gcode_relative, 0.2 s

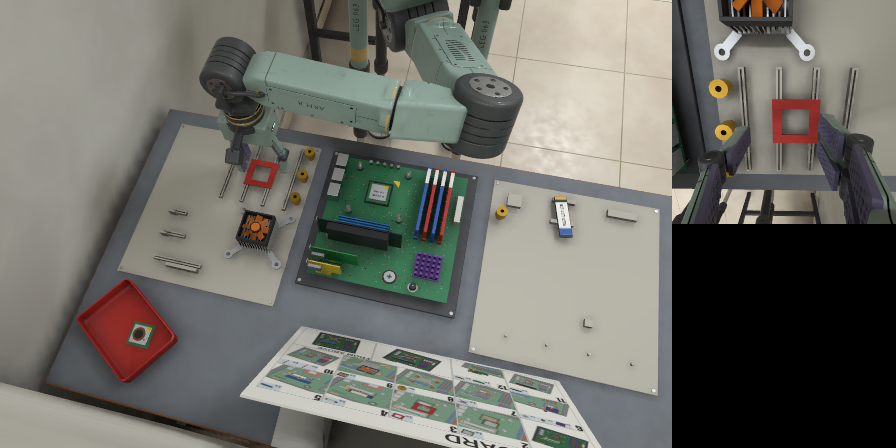R 549 -212 841, 0 1 -100, 0 -100 -1, 66. Base. Camera 1014 102 1681, -40 -16 -90, -24 97 -7

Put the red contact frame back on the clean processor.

G91 G1 X0.0 Y-9.6 Z-8.8
